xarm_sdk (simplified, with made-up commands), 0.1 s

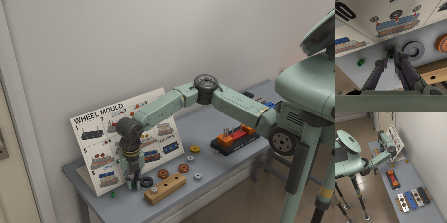R 564 433 20, 0 0 -100, -33 -94 0, 15. Base. Camera -223 896 865, 67 -54 -50, -62 -78 0
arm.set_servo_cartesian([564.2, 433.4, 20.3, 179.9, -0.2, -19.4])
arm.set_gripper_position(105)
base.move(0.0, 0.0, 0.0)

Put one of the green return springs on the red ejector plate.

arm.set_servo_cartesian([564.2, 433.5, 20.4, 180.0, -0.2, -19.4])
arm.set_gripper_position(41)
base.move(0.1, 0.0, 0.0)
